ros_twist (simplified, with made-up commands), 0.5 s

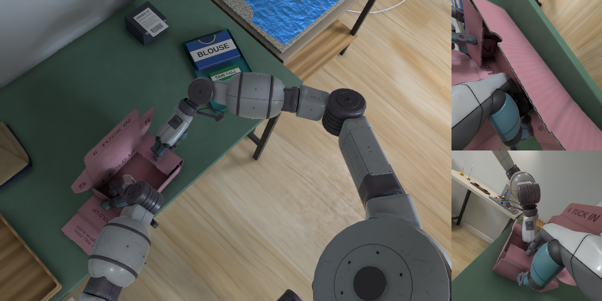R 760 -81 77, 0 31 -95, -1 95 31, 28, tips 21 25 154, 22 92 155, 9 54 93. L 792 154 16, 46 65 -60, -47 75 46, 1, tips 23 -36 136, 29 -59 131, 9 -56 79. Base. Camera 312 320 1509, 20 -35 -91, -71 -70 11

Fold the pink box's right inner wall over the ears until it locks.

right_twist: {linear: {x: -0.004, y: 0.021, z: -0.011}, angular: {x: -0.25, y: -0.01, z: 0.07}}
right_gripper: {position: 0.027}
right_thumb: {thumb_x: 0.000, thumb_y: 0.000, thumb_z: 0.000}
right_index: {index_x: 0.001, index_y: -0.004, index_z: 0.000}
right_middle: {middle_x: 0.000, middle_y: 0.000, middle_z: 0.000}
left_twist: {linear: {x: 0.000, y: 0.000, z: 0.000}, angular: {x: 0.00, y: 0.00, z: 0.00}}
left_gripper: {position: 0.000}
left_thumb: {thumb_x: 0.000, thumb_y: 0.000, thumb_z: 0.000}
left_index: {index_x: 0.000, index_y: 0.000, index_z: 0.000}
left_middle: {middle_x: 0.000, middle_y: 0.000, middle_z: 0.000}
cmd_vel: {linear: {x: 0.000, y: 0.000}, angular: {z: 0.000}}
